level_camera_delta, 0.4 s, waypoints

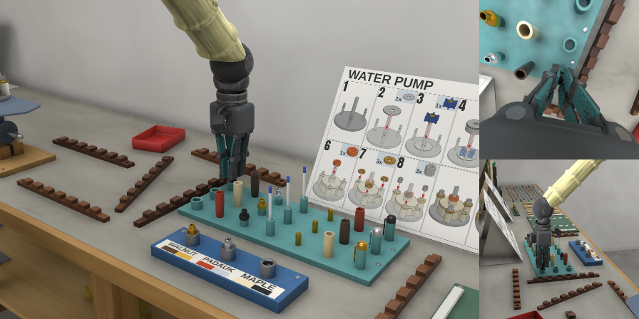R -16 449 1089, 0 100 0, -79 0 61, 9. Base. Camera 509, 0 37 93, 100 0 0

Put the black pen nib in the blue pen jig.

R503455485500500500491
